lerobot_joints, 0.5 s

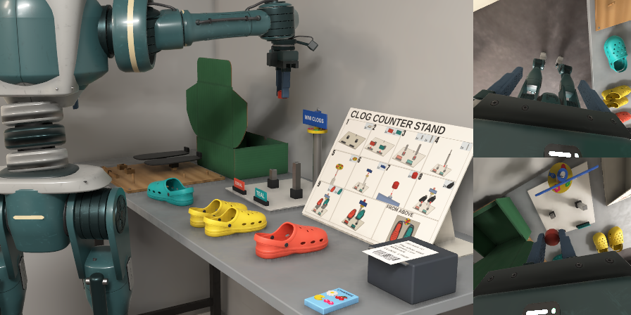R joints 105 77 -105 74 -86 91 -112, 436 -560 1085, 0 1 -100, -95 -33 -1, 27. L joints 107 24 -100 132 -81 78 -75, 271 51 1077, 0 0 -100, 0 -100 0, 110. Torso joints 492. Base. Camera -1431 -455 1294, 98 1 -21, 1 -100 -1
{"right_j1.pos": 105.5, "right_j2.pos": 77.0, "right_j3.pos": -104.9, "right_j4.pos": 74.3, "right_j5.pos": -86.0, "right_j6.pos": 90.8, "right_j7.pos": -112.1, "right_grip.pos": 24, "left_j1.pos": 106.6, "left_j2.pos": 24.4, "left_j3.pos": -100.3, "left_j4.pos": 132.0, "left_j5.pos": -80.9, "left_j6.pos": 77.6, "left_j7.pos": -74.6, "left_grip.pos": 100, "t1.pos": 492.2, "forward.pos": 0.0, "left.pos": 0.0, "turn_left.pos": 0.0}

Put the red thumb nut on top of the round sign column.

{"right_j1.pos": 100.5, "right_j2.pos": 69.2, "right_j3.pos": -103.6, "right_j4.pos": 47.5, "right_j5.pos": -84.5, "right_j6.pos": 89.4, "right_j7.pos": -149.9, "right_grip.pos": 0, "left_j1.pos": 106.5, "left_j2.pos": 24.4, "left_j3.pos": -100.4, "left_j4.pos": 132.1, "left_j5.pos": -81.0, "left_j6.pos": 77.5, "left_j7.pos": -74.6, "left_grip.pos": 100, "t1.pos": 493.1, "forward.pos": 0.1, "left.pos": 0.3, "turn_left.pos": 0.0}
